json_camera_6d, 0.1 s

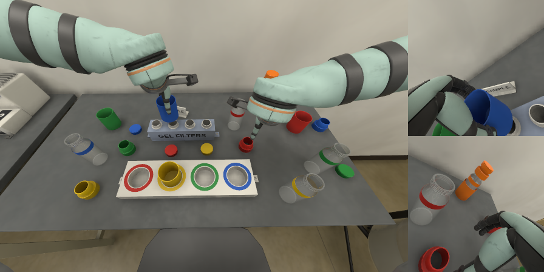R 177 -24 425, -1 59 81, 69 -58 43, 73, tips 13 -4 104, 18 82 105, 3 82 105. L -117 -102 426, 0 58 81, 34 76 -55, 53, tips 13 -6 104, 18 -72 105, 3 -72 105. Base. Head 0 43. Camera 439, 0 -58 -81
{"right": {"position": [0.177, -0.024, 0.425], "rotation": [-0.721, -0.565, 0.402, 0.693, -0.578, 0.431], "gripper": 0.073, "thumb": [0.013, -0.004, 0.104], "index": [0.018, 0.082, 0.105], "middle": [0.003, 0.082, 0.105]}, "left": {"position": [-0.117, -0.102, 0.426], "rotation": [0.942, -0.271, 0.197, 0.335, 0.765, -0.550], "gripper": 0.053, "thumb": [0.013, -0.006, 0.104], "index": [0.018, -0.072, 0.105], "middle": [0.003, -0.072, 0.105]}, "base": [0.000, 0.000, 0.000], "head": [0.000, 0.751]}

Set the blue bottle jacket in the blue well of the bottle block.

{"right": {"position": [0.227, -0.041, 0.438], "rotation": [-0.683, -0.595, 0.424, 0.730, -0.554, 0.400], "gripper": 0.073, "thumb": [0.013, -0.004, 0.104], "index": [0.018, 0.082, 0.105], "middle": [0.004, 0.082, 0.105]}, "left": {"position": [-0.077, -0.074, 0.406], "rotation": [0.970, -0.196, 0.144, 0.244, 0.787, -0.567], "gripper": 0.038, "thumb": [0.014, -0.027, 0.102], "index": [0.017, -0.057, 0.104], "middle": [0.004, -0.065, 0.104]}, "base": [0.000, 0.000, 0.000], "head": [0.000, 0.751]}
